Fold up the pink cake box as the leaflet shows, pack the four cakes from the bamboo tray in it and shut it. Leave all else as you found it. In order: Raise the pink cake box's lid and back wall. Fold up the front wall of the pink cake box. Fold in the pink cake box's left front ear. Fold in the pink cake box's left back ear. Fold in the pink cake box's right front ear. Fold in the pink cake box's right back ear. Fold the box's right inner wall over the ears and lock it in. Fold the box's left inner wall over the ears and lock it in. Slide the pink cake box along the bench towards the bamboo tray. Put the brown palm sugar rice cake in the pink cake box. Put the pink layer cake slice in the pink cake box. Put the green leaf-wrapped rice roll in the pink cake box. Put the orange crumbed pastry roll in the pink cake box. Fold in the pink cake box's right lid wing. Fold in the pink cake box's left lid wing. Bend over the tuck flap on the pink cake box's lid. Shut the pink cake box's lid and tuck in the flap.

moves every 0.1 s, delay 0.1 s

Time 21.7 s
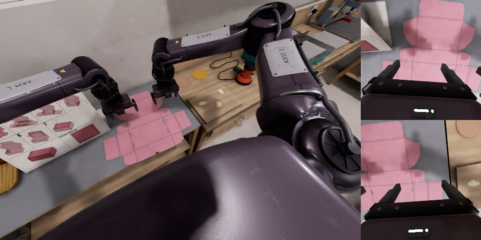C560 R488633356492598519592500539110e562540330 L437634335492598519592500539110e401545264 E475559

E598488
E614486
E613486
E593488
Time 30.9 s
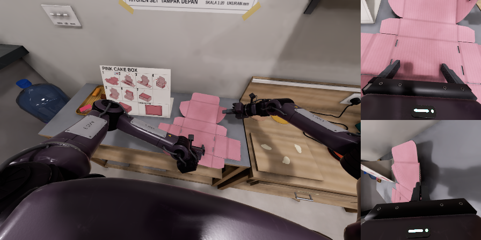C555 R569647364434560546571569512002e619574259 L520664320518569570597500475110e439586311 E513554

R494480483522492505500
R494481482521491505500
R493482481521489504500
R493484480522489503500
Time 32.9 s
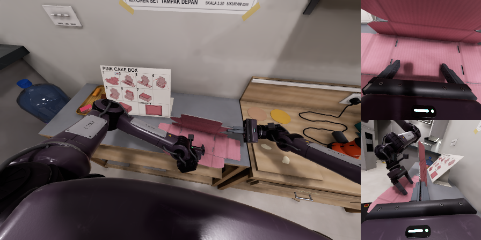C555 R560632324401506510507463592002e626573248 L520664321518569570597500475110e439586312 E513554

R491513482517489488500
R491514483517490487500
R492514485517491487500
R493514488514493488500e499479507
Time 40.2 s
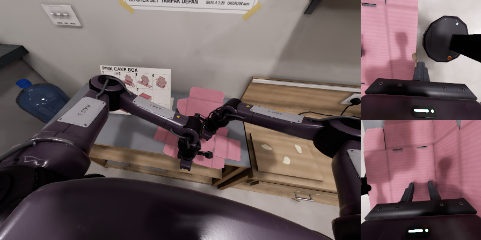C555 R529664331465593509526500596036e603569278 L512665291503600496474497404000e446568317 E513554

R499506499 L500506501
R499507499 L501504501
R500508499 L501502504
L501500506
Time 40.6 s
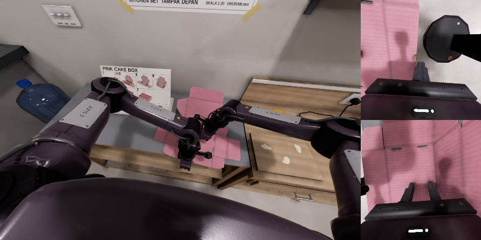C555 R528665332465593510526500596036e602570279 L513667293502600496473497404000e447569318 E513554

L501497505
L501495503
L501491504
L501487505
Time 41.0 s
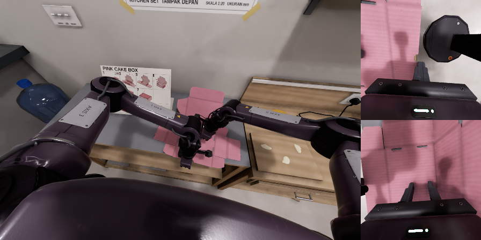C555 R529665333465593510526500596036e602570280 L513666294502600495473496404000e447569318 E513554

L502483507
L502480508
R499508497 L504479511
L504479514e501478503
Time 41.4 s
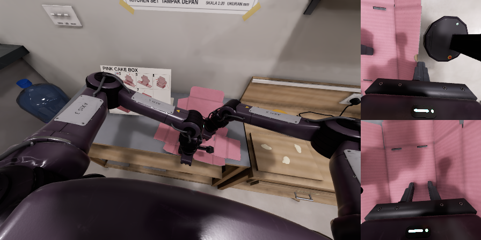C555 R529665333465593510527500596036e602570279 L513659296502600495473496404000e446566319 E513554

L506481518e504474503
L506484522e500479502
L507488524501499497500
L507492526502499495500
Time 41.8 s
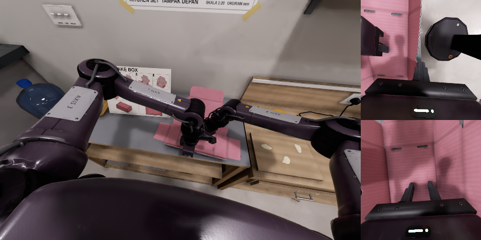C555 R529664333465593510527500596036e602569280 L515651303503600495473496404000e447556320 E513554

L508498527504500493500
L507502526505500492500
L505505519505500491500e481511497
L503507513504500491500e479510497
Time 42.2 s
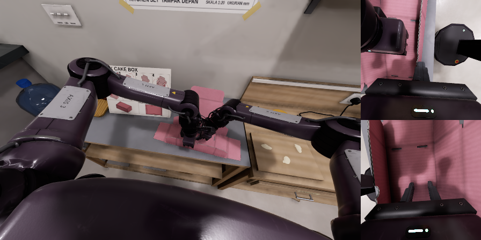C555 R528664333465593510527500596036e602569279 L518650314513599500474504404000e441556319 E513554

L502508510504501490500e479507496
L501509509504501491500e481510495
L500513506505500494500e489511496
L500516505506500497500
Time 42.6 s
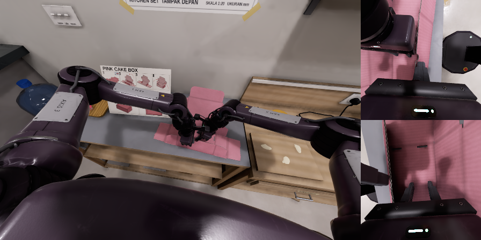C555 R529665333465593510527500596036e602570279 L520654318527596506474513404000e432560317 E513554

L500513502
L499507499
L497499491
L495492484
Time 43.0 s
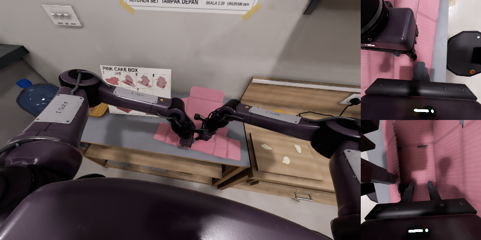C555 R529665333465593510527500596036e602570279 L520657319528595511474518405000e431562317 E513554

L494489480
L493491476
L492496472
L492501470e499502499
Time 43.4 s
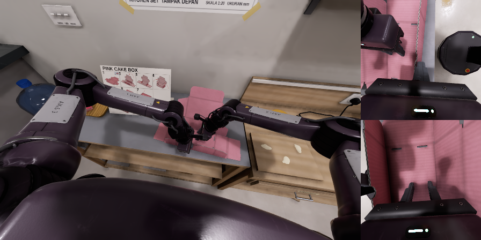C555 R529665333465593510527500596036e602569279 L517653308528595510474518405000e428562316 E513554

L494503480
L498501493
hold
hold
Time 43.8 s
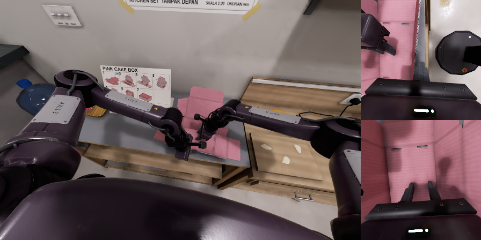C555 R529665333465593510527500596036e602570279 L515654303528595510474518405000e428562316 E513554

hold
L479487502498499506540
L458476507496499511540
L453482521496499512540
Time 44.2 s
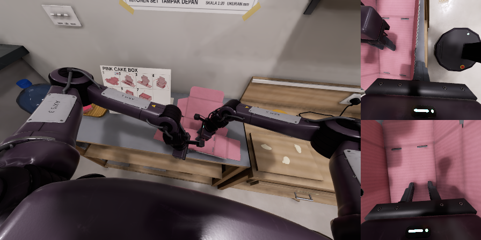C555 R528665333465593510527500596036e602570279 L509650303522597508474514405000e427560316 E513554

L454495535496499512540e482484493
L455501541495499512540e488486495
L459501539495499512540
L476500523498500507540
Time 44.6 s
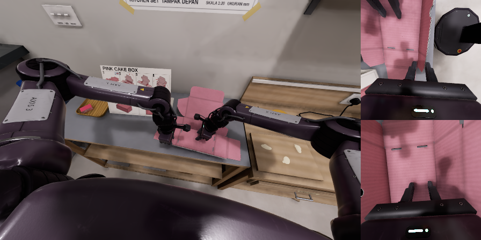C555 R529665333465593510527500596036e603569279 L489647318505600502474503404031e418552313 E513554

L492500507500500502531
L499500500
hold
hold
